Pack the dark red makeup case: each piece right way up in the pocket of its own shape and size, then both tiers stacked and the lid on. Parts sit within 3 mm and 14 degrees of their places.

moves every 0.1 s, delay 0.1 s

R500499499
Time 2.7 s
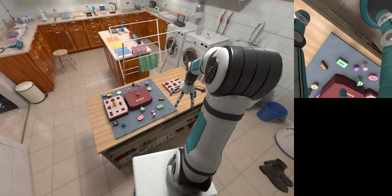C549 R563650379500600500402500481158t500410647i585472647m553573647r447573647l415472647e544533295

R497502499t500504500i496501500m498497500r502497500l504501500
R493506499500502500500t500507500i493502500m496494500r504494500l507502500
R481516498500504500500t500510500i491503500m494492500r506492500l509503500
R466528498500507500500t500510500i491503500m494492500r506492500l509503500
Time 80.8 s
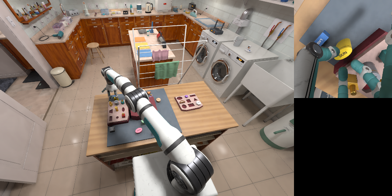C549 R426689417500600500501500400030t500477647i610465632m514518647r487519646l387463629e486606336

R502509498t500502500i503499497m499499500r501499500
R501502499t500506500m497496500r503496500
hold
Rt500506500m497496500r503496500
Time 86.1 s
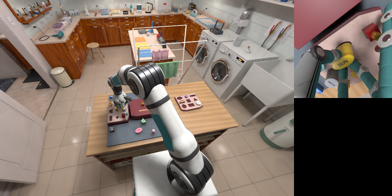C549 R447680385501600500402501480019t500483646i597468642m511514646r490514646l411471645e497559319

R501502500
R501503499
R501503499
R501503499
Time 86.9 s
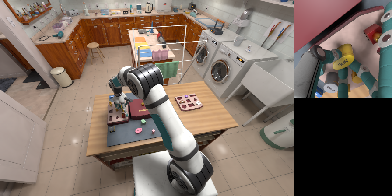C549 R447683385501600500402501480019t500483646i597468642m511514646r490514646l411471645e497560320

hold
Rt500513493m494488493r505489494
Rt500506497i501500499m498495497r502495497
Rt500500499i501500500m500501500r500501500
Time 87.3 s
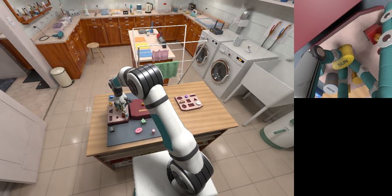C549 R447683385501600500402501480019t500483647i597468642m511514647r490514646l411471645e497560320

Rt500499500
Rm501501500r499501500
hold
Rt500498500m502501500r498502500l498499499
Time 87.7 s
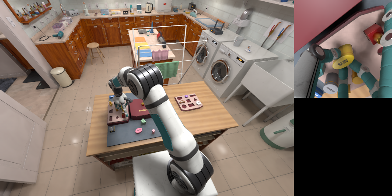C549 R447683385501600500402501480023t500481647i598468641m512516647r489516646l411471645e497560320

Rt500494499i504498497m503504500r497504500l493498496
Ri509497493l487496492
Ri510497492l487496492
Rt500499500i510497492l487496491
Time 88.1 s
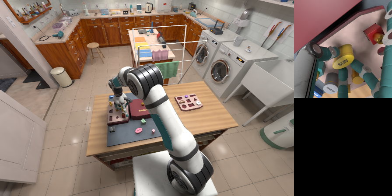C549 R447683385501600500402501480032t500476646i603466637m514519647r486519646l402469641e497560320

R502495499i507498494l490496492
R502489499i505498495m499499500r500499500l490497492
R509480497500502500500t500503501m498497500r501498500
R519474494500503500500t500503499i501500499m498497499r502497499l497499498
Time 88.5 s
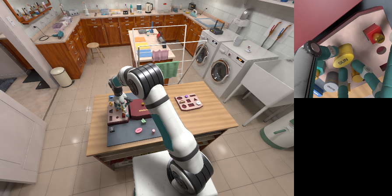C549 R448679385501600500402501482032t500476646i612463630m514519647r486519647l388464630e498558318

R534479489500505500500t500500501i501500499m499499500r500499500l500499499
R548489484500507500500t500501500m499499500r500499500
R556496482500509500500t500506498i498501502m496495498r503496498l501500501
R559498481500510500500t500501500i501500500m499500500r500501500l498500498
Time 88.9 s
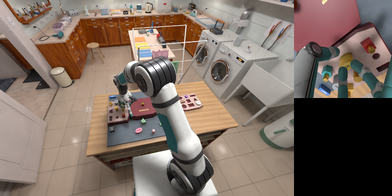C549 R464674380501600500401501490028t500477647i612464629m513517647r487518646l390464632e509547312

R560499480500511500500r500500501l496499496
R560499480499512500500t500498501
R560499480499512500500
R560500480500513499500
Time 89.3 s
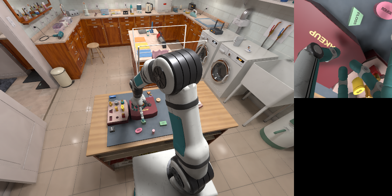C549 R489674372500600500400500507027t500479647i613463629m512517646r487517647l390464632e521539305

R560500480500514499500m501500500
R560499481500515500500
R560499481500516500500
R560499480500518499500
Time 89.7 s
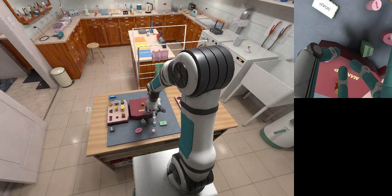C549 R514674364499600500404499528027t500479646i613463629m513517647r487517647l390464632e531534297

R560499480500519499500
R560499481500519499500
R560499481500520499500
R560500481500521499500
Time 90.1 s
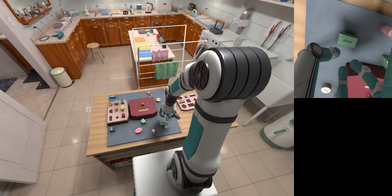C549 R540674355499600500416499554027t500479646i613463629m513517647r487517647l390464632e539532290

R556501482500520499500
R549501485500518499500
R535504489499513499500
R520508494499507499500
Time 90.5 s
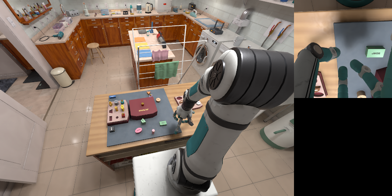C549 R563675348499600500435499576027t500479647i613463629m513517647r487517647l390464632e544532288

R508507498
R502503500500501499500
hold
hold
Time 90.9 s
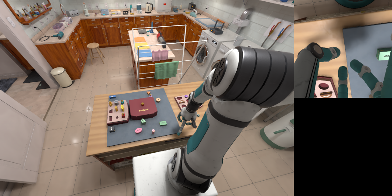C549 R565677347500600500437500578027t500479646i613463629m513517647r487517647l390464632e545532290

hold
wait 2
R500500500
hold
hold
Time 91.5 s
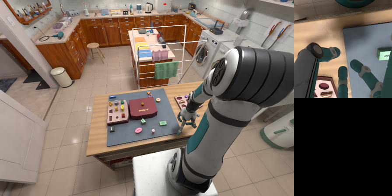C549 R565677347500600500437500578027t500479646i613463629m513517647r487517647l390464632e545532290

hold
B500502500
B500510500
B500522500
B501534501
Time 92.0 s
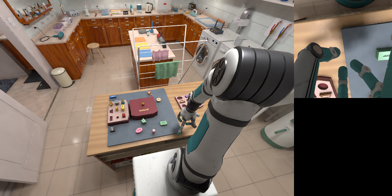C549 R564677347500600500437500578027t500479646i613463629m513517647r487517647l390464632e546532290

B501545501
B501553501
B501558501
B501560501
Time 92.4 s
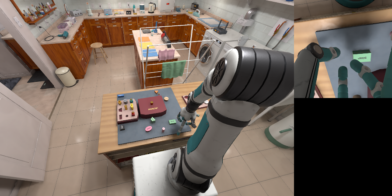C549 R565677347500600500437500578027t500479646i613463629m513517647r487517647l390464632e545532290

B501559500
B501555500
B501549501
B501539501
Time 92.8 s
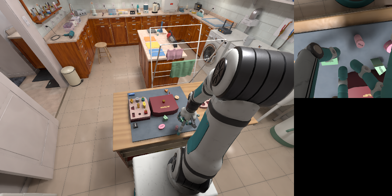C549 R565677348500600500437500578027t500479646i613463629m513517647r487517647l390464632e549532291

B501528501
B500515500
hold
hold
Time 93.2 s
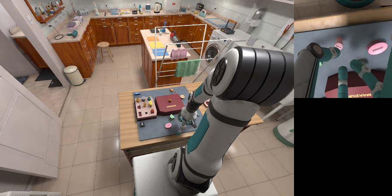C549 R566677348500600500437500578027t500479647i613463629m513517647r487517647l390464632e547532291

hold
hold
hold
hold
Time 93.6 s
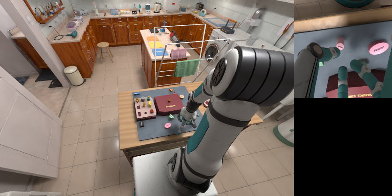C549 R565677347500600500437500578027t500479646i613463629m513517647r487517647l390464632e545532290

hold
hold
R504502499
R507506499
R506516500
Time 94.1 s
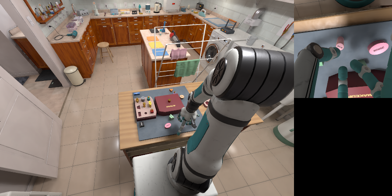C549 R566678347500600500437500578027t500479646i613463629m513517647r487517647l390464632e546533292

R503524500
R502528500
R501527500
R500519499
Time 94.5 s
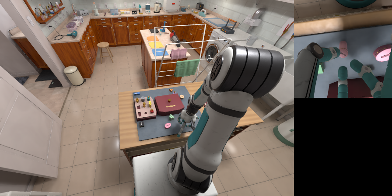C549 R567690347500600500437500578027t500479646i613463629m513517647r487517647l390464632e550537302

R500510499t500502500m499499500r502498500l497499497
Rt500505500m497496500r504495500
R500500499
Rt500505500m497496500r504495499
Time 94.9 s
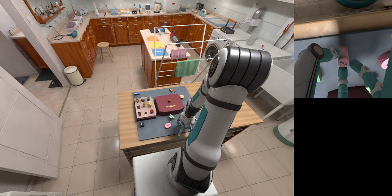C549 R567692347500600500437500578021t500482647i613463629m511515647r489515647l390464632e551539305

Rt500505500m497496500r503496499
Rt500503498m498498498r502497498
Rt500508495i497501503m495494495r505493495l500500499
Rt500514491i494502505m492489492r508488492l503501502
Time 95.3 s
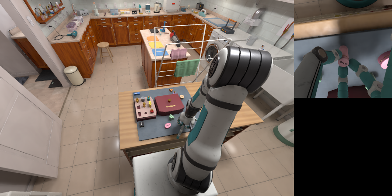C549 R567692347500600500437500578016t500484647i613464629m510513646r491512647l390464632e551539305

Rt500516490i494502505m492488492r509488491l505502504
Rt500515491i494502505r509488492l505502504
Ri494502505l503501502
Ri494502505l501500501
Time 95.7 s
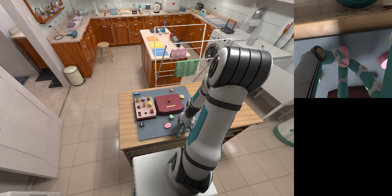C549 R567692347500600500437500578014t500485646i605466636m509513646r491511646l400468640e551539305

Ri494502504r509489492
R500499499i494502504l499499499
R496494501
R490488503500499500500i494502503
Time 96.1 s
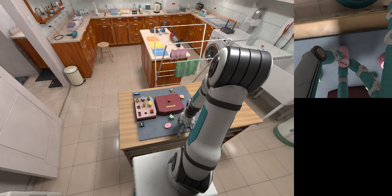C549 R567692347500600500437500578014t500485646i599468640m510513646r492512646l401468641e551538304

R477475509500496500500
R463463515500493500500i495501502
R451456519500491500500i495501502
R445456521500490500500
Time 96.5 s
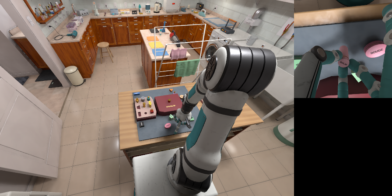C549 R552677354501600500430500572014t500485646i592470643m510513646r492512646l404468642e542533294

R443462522500491501500
R443471523500492501500
R444484523500493501500
R444494523500494501500
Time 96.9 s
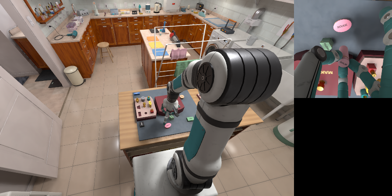C549 R530665363501600500423501564014t500485646i590471644m510513646r492512646l404468642e535532291

R443499523500495501500
R444502522500495501500
R450510520
R458518516500498501500
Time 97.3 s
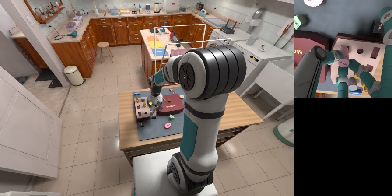C549 R504666373501600500418501558014t500485646i590471644m510513646r492512646l404468642e526536301

R473528511
R488532505
R497525501501500501500
R500514499
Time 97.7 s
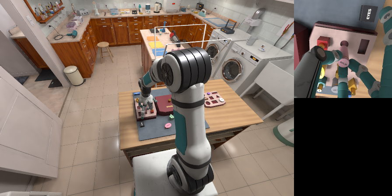C549 R496678376501600500418501557014t500485646i590471644m510513646r492512646l404468642e521542310

R501506499
hold
hold
hold
